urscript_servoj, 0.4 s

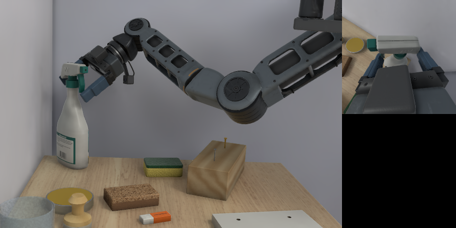R joints -38 47 44 80 17 -94 -83, 979 300 208, 32 72 -61, 95 -19 27, 94. Torso joints 485. Camera 120 1110 410, 55 -80 -22, -81 -58 6
servoj([-0.6703, 0.8228, 0.7638, 1.4012, 0.2912, -1.6482, -1.4445])
rq_move(0)
set_torso([0.485])

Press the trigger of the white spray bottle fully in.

servoj([-0.6697, 0.8233, 0.7633, 1.4002, 0.2908, -1.6487, -1.4447])
rq_move(84)
